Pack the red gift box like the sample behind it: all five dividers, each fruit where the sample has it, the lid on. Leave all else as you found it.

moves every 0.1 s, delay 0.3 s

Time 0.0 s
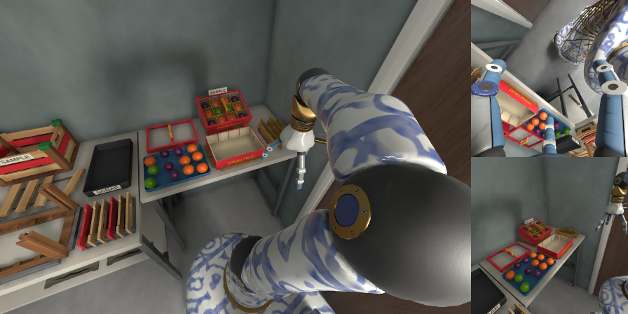C547 R539611345500600500421500439142t500418647i571541647m429541647e527538266 E462547

hold
B503499497
B509497490
B518494480
B526492471
B533489463
B539487457
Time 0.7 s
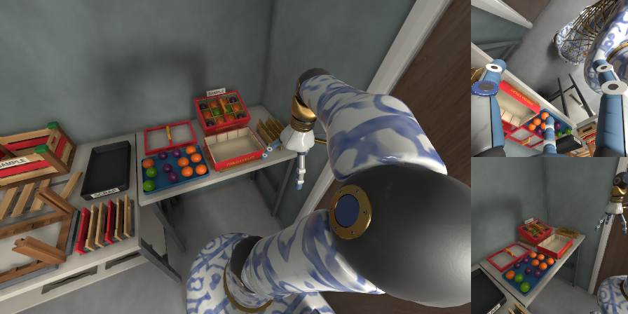C546 R539611345500600500421500439142t500418647i571541647m429541647e527538266 E462547

B543485452
B545484449
B545484449
B545484450
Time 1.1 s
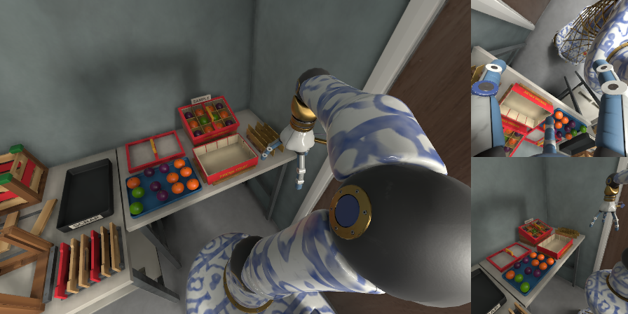C546 R540611345500600500421500439142t500418647i571541647m429541647e528538266 E462547

B542485453
B536488459
B530490467
B523493475
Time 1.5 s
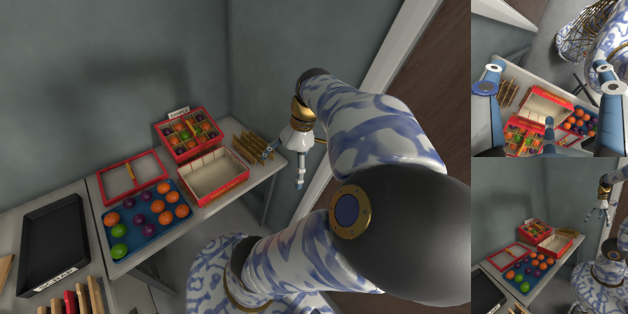C547 R540611345500600500421500439142t500418647i571541647m429541647e528538265 E462547

B514496484
B505498493
hold
hold
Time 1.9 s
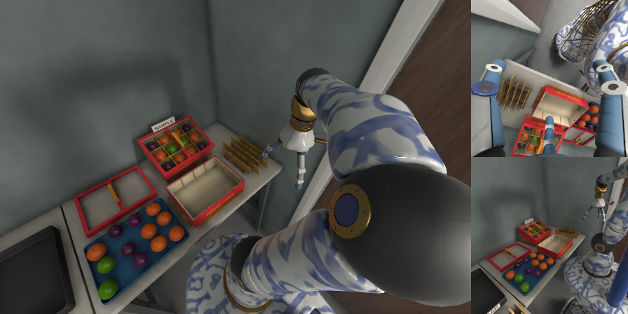C547 R540611345500600500421500439142t500418647i571541647m429541647e528538265 E462547

hold
hold
hold
E509504
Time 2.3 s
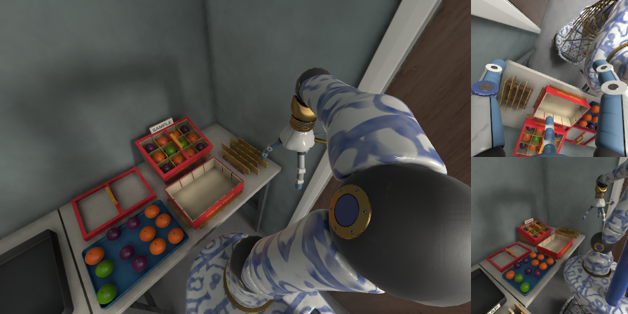C547 R539611345500600500421500439142t500418647i571541647m429541647e527538266 E462547

E532513
E560524
E578532
E576531
E553522
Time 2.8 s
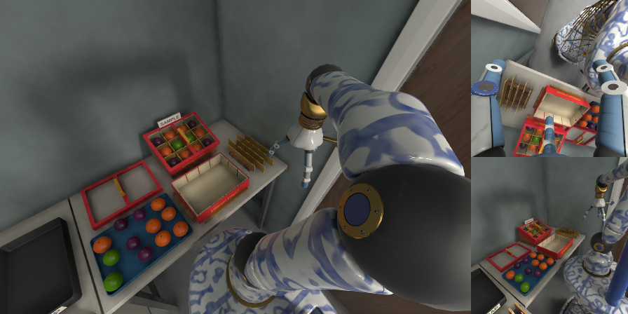C549 R552610340500600500414500448142t500418647i571541647m429541647e531537262 E468550

hold
hold
hold
hold
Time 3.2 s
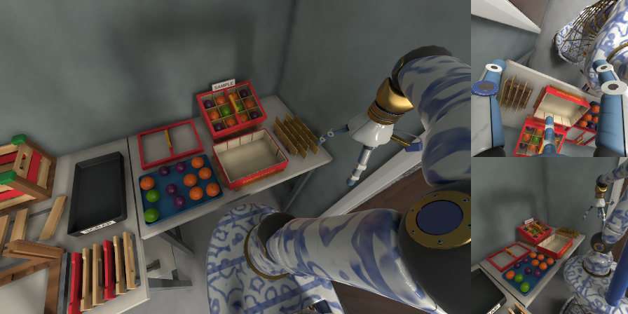C555 R578608322500600500404500473142t500418647i571541647m429541647e538535253 E483556

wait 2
R498504509t500502500i498499500m502499500
R496508519500499500500t500508500i493496500m507496500
R495510523t500512500i490494500m510494500
R495510523500499500500t500511500i491495500m509495500
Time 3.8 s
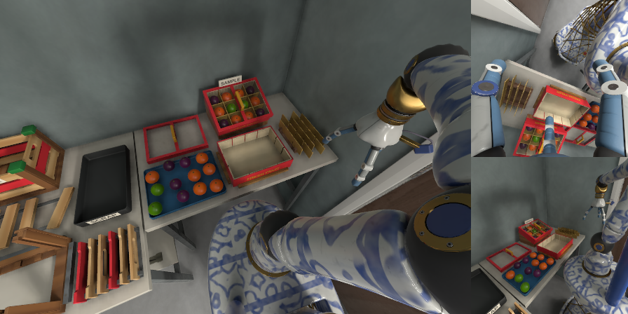C556 R579608322500600500404500474142t500418647i571541647m429541647e538534255 E484556

R495509522t500508500i491495500m509495500
R495510523501499500500t500506500i491495500m509495500
R496510523t500505500i491495500m509495500
R496509522500499500500t500505500i491495500m509495500
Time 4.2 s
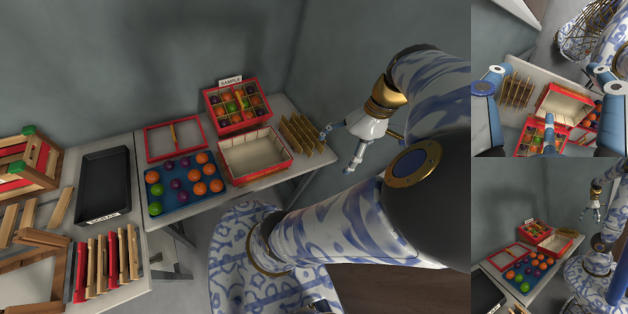C556 R577612332500600500404500472122t500431647i560535647m440535647e535532267 E484556

R496510522500499499500t500507500i491495500m509495500
R495510523t500508500i491494500m509495500
R495510523501499500500t500508500i490494500m510494500
R495510522t500508500i490494500m510494500
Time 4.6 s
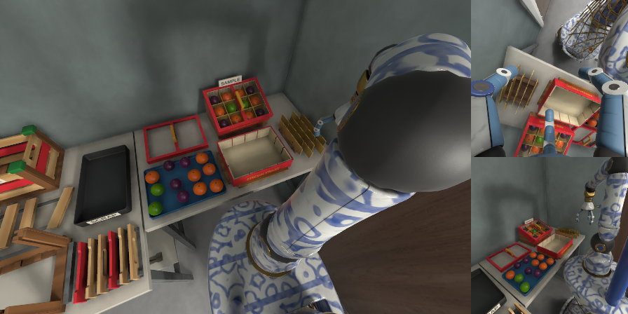C556 R575617342500600500404500471101t500438647i549528647m451528647e528532281 E484556

R495510522500499500500t500508500i490494500m510494500
R496510522500499500500t500508500i489494500m511494500
R496510523t500510500i489494500m511494500
R496511522501499500500t500512499i489494499m511493499e492509525
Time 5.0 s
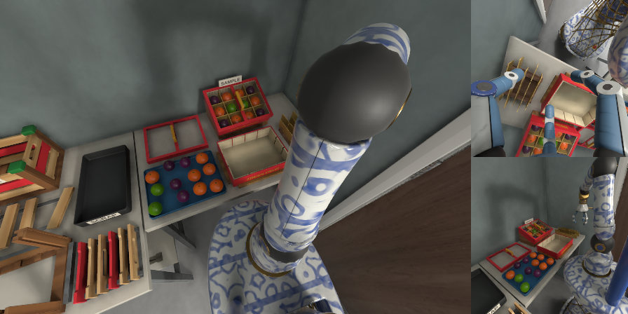C556 R573621352500600500405500469076t500448647i538521647m462522647e523534295 E484556

R495511521t500512499i488493499m511493499e492510523
R495511521500499500500t500513500i489494500m511493500
R495512521500499500500t500512500i491495500m509495500
R496512521501499500500t500512500i496497500m505498500
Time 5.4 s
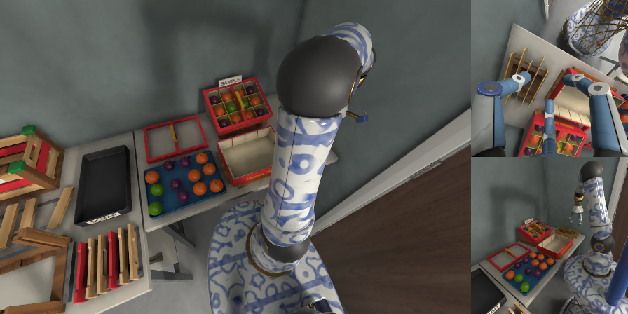C556 R571626362500600500405500468048t500461647i525514647m475514647e519539306 E484556

R496512521501499500500t500512500i497498500m503499500
R496513521t500507497i489494495m511494495
R496514520500499500500t500501500i499500500m501499500
R495514519t500501500i498499499m502499499
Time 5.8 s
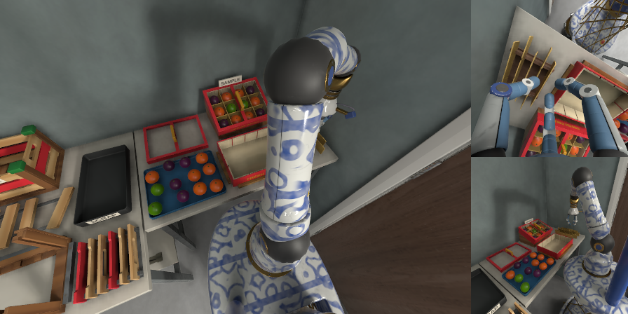C556 R569631372500600500406500467023t500477647i516509647m485509647e519543316 E484556

R496515519501499500500t500512496i488493493m512493493
R496516518t500500501i503502501m497502501
R496517517t500501500i501500500m499500500e497514517
R497518516500499500500t500496503i507505504m493505504
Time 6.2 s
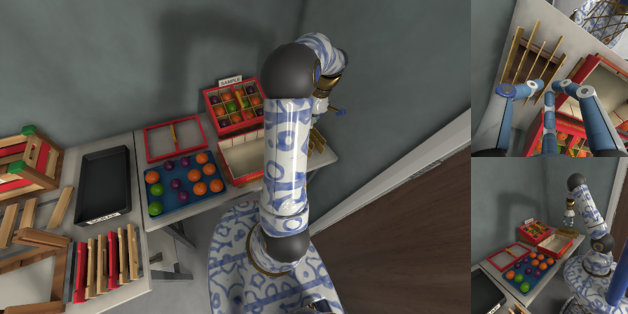C556 R567637381500600499406500465013t500482646i511506645m489507645e518549324 E484556

R498518513
R499517508
R499511504
R499504501
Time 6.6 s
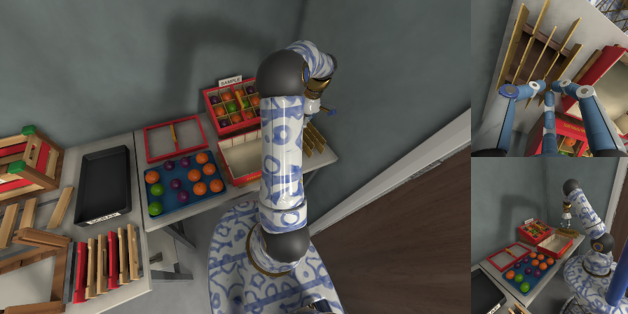C556 R566645389500600499407500464013t500484646i512507646m488507646e518555331 E484556

Rm499500500
Ri501500500
hold
hold
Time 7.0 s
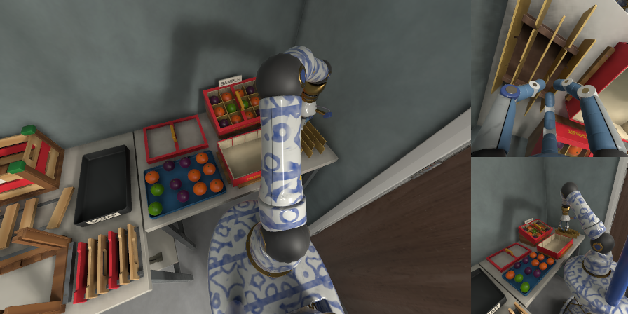C556 R566649390500600499407500464016t500484647i514508647m486508647e518556332 E484556

R501510498501500500500
R502520497
R501522498
R500519499
R500511499
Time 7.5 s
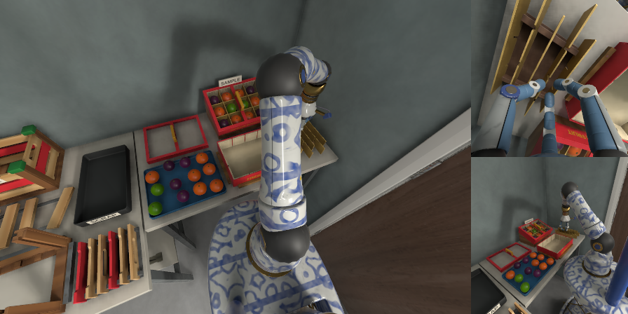C556 R566652390500600500407500464017t500484647i514508647m486508647e519557333 E484556

R500503499
hold
hold
Rt500504500i497499500m503499500
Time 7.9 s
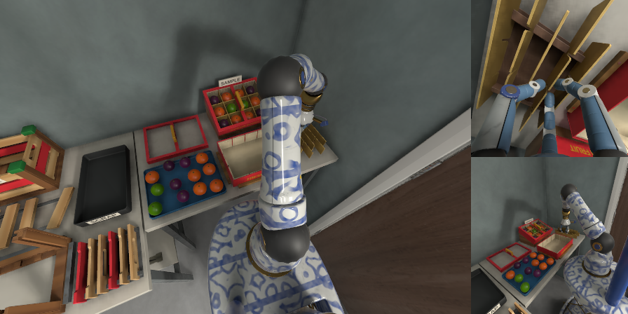C556 R566659389500600500407500464017t500484647i514508647m486508647e519559335 E484556

Rt500506500i495497500m505497500
Rt500506500
Rt500506500i495497500m505497500
Rt500502500i495497500m505497500
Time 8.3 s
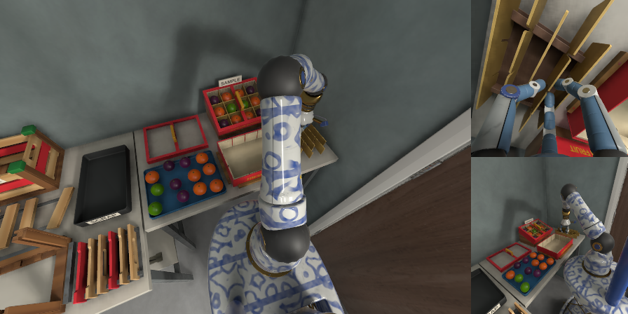C556 R566659389500600500407500464014t500486647i513508647m487508647e519559335 E484556

Rt500500499i494497499m501499499
Rt500504498i497498498m503498498
Rt500515492i486491490m515491490
Rt500525486i474484478m527484479
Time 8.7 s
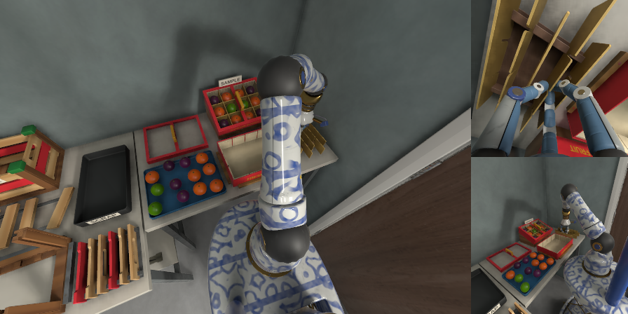C556 R566659389500600500407500464005t500489648i509505648m491505648e519559335 E484556

Rt500530479i468480468m533480469
R500498500m531480470
R500487500t500528480i469481470m531481470e497496496
R499474500i469481470e496491492
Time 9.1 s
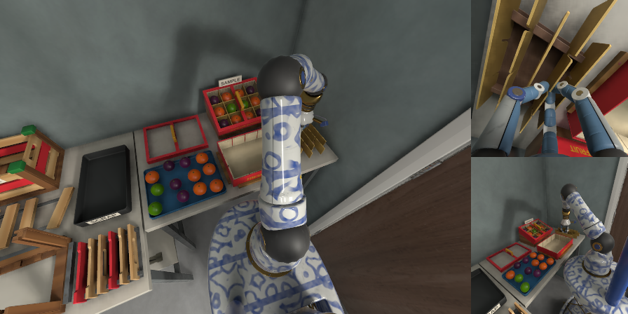C556 R566659389500600500407500464000t500492646i505504646m495505646e519559335 E484556

R499463499500501500500e497488488
R498460499500502500500e498487486
R494470495500506500500e495488487
R489484491500511501500
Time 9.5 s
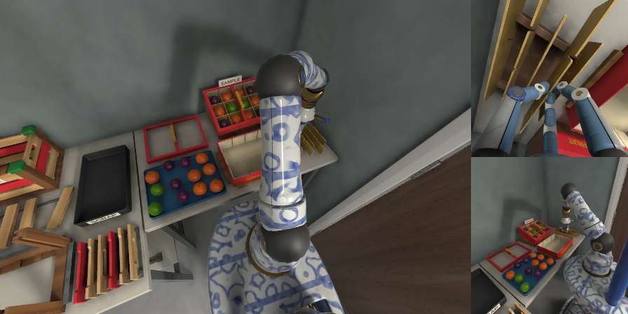C556 R566651389500600501407500464000t500492646i505505646m495505645e518555331 E484556

R484494489500515500500
R482498487499518500500
R481499486499518500500
R482500486500518500500
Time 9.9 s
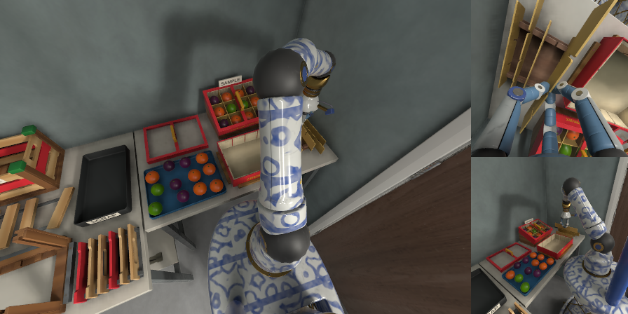C556 R562640387500600501403500476000t500492646i505505646m495505645e514550325 E484556

R481500486500518500500
R481499486499518500500e485496487
R481499486499518500500e485497488
R481500486500518500500e487495486
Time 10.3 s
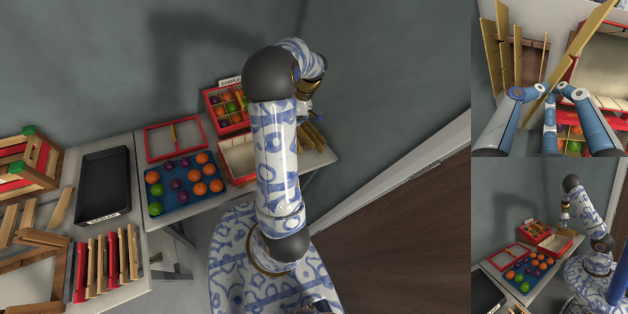C556 R554640380500600501400500504000t500492646i505505646m495505645e508547318 E484556

R482500486500518500500e488495486
R482499486499518500500
R481499486499518501500
R481500486500518501500
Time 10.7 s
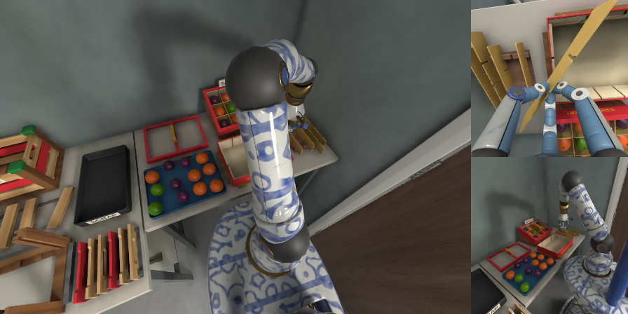C556 R545640374500600501405500532000t500492646i505505646m495505645e502544312 E484556

R481500486500518500500
R481499486500518500500t500528480e486498485
R482499486499519500500e486499485
R482500486499519500500e488500485
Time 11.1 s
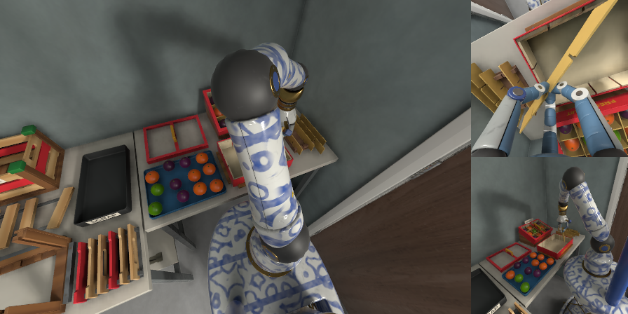C556 R537640368500600501418499557000t500492646i505505646m495505645e498542304 E484556

R481500486500518500500e487500484
R481499486500518500500e486500484
R482500487500517501500e486502485
R484503488500516501500e486504487
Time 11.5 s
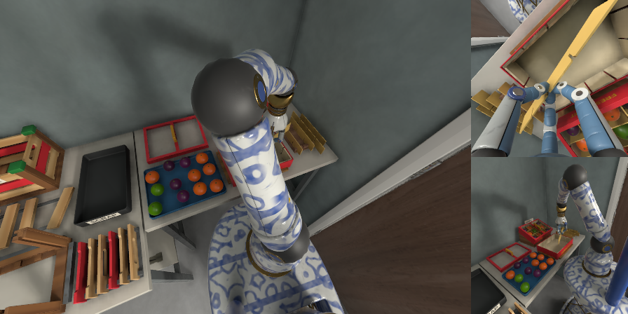C556 R528640362500600500438500578000t500492646i505505646m495505645e491542297 E484556

R488509491500512500500
R492513494499507500500
R497509497499503500500
R499503499500501500500
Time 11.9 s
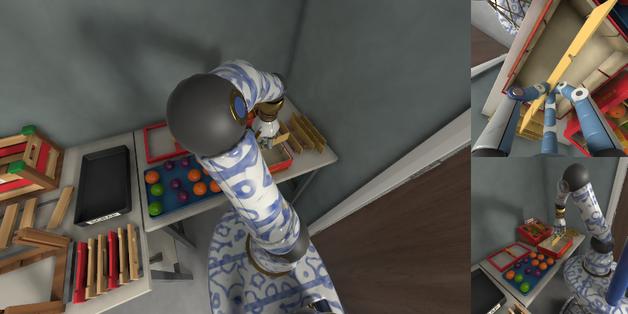C556 R521641356500600501460499592000t500492646i505505646m495505645e486543291 E484556

R500501500
hold
hold
hold
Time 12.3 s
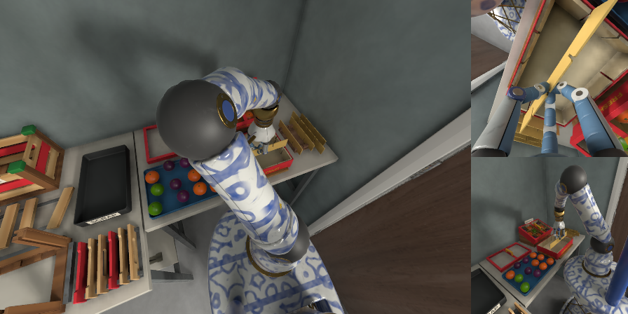C556 R519644355500600500464500593000t500492646i505505646m495505645e484544292 E484556

R499501500500500501500
R498502501500500502500
R499504501
R500505500
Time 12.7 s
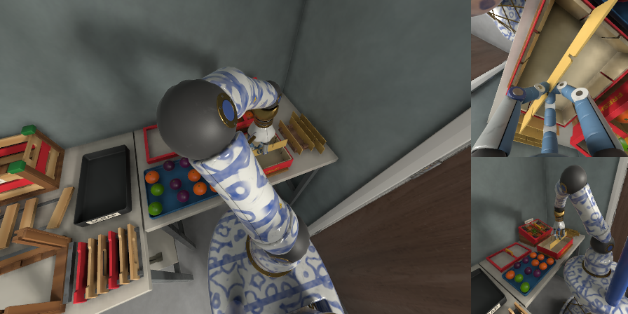C556 R519645355499600500464500593000t500492646i505505646m495505645e485544292 E484556

R500505500
R500505500
R500507500
R500508499
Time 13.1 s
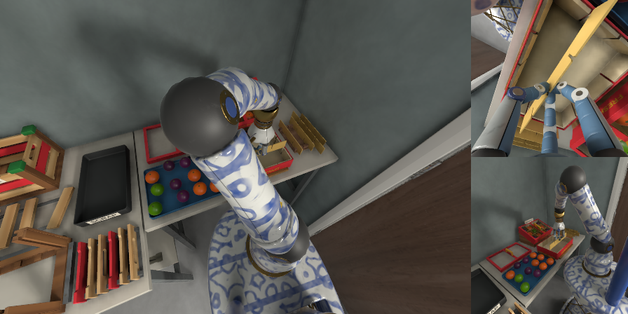C556 R519647356498600500464499593000t500492646i505505646m495505645e485544294 E484556

hold
R500501500
hold
hold
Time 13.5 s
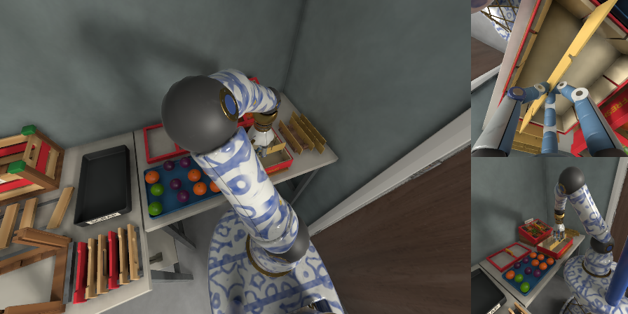C556 R519650355498600500464499593000t500492646i505505646m495505645e485544295 E484556

R500512500501500500500
R501524500
R501525500
R500521500500500499500e494509513
R500512500e494506508
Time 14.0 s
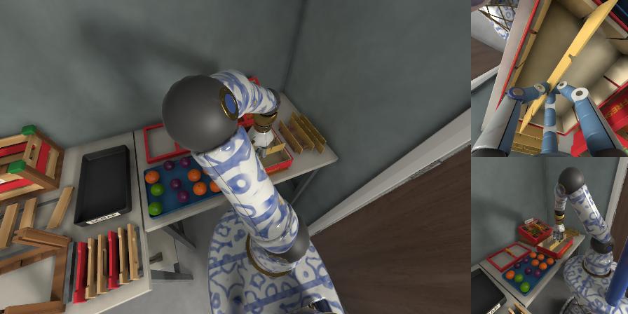C556 R518654356498600501464498593000t500492646i505505646m495505645e485546298 E484556

Re498502502
hold
hold
hold
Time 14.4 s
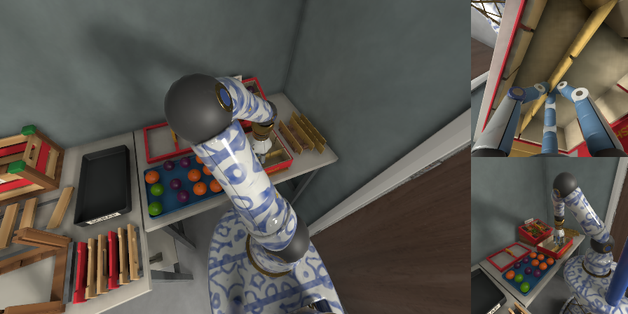C556 R519661356499600501464499593000t500493646i505505646m495505645e483548302 E484556

hold
R499501500t500522486i475484479m524484479
R499501501t500508496i491494494m509494494
Rt500499500i501500500m500501500
R499501501t500499500i501500500m499500500
R499499501t500499500i501500500m499500500
